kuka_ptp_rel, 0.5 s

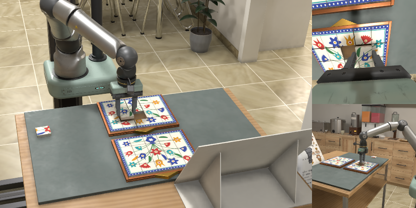R joints 25 42 58 90 -37 69 41, 576 125 56, 0 0 -100, 0 -100 0, 48. Torso joints 360. Base. Camera 2056 -270 1069, -80 27 -54, 30 95 5

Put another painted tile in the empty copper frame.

PTP_REL {A1 -0.15, A2 0.35, A3 -0.45, A4 0.51, A5 -0.34, A6 -0.83, A7 0.23}
GRIP(38.1)
